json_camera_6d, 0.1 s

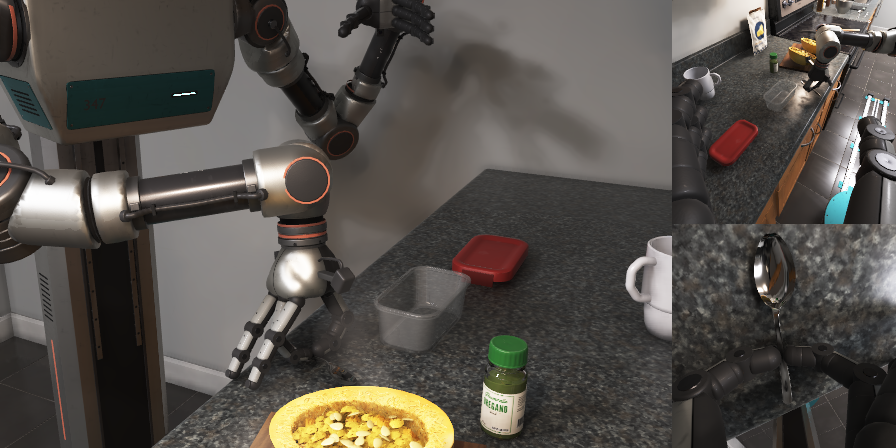R -30 168 889, 6 98 16, -79 15 -59, 1, tips 0 -12 128, 23 97 134, 0 7 129, -23 97 134. L 89 -343 1258, 5 59 -81, -100 5 -2, 126, tips 0 76 145, 23 -74 147, 0 -74 147, -23 -74 147. Base. Camera 1365, 1 -95 -32
{"right": {"position": [-0.030, 0.168, 0.889], "rotation": [0.610, 0.091, -0.788, -0.790, 0.147, -0.595], "gripper": 0.001, "thumb": [0.000, -0.012, 0.128], "index": [0.023, 0.097, 0.134], "middle": [0.000, 0.007, 0.129], "ring": [-0.023, 0.097, 0.134]}, "left": {"position": [0.089, -0.343, 1.258], "rotation": [-0.031, -0.808, -0.588, -0.998, 0.054, -0.022], "gripper": 0.126, "thumb": [0.000, 0.076, 0.145], "index": [0.023, -0.074, 0.147], "middle": [0.000, -0.074, 0.147], "ring": [-0.023, -0.074, 0.147]}, "base": [0.000, 0.000, 0.000]}

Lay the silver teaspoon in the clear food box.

{"right": {"position": [-0.031, 0.169, 0.889], "rotation": [0.610, 0.091, -0.787, -0.790, 0.147, -0.595], "gripper": 0.000, "thumb": [0.000, -0.010, 0.127], "index": [0.023, 0.090, 0.139], "middle": [0.000, 0.003, 0.129], "ring": [-0.023, 0.090, 0.139]}, "left": {"position": [0.089, -0.343, 1.258], "rotation": [-0.031, -0.808, -0.588, -0.998, 0.054, -0.022], "gripper": 0.126, "thumb": [0.000, 0.076, 0.145], "index": [0.023, -0.074, 0.147], "middle": [0.000, -0.074, 0.147], "ring": [-0.023, -0.074, 0.147]}, "base": [0.000, 0.000, 0.000]}
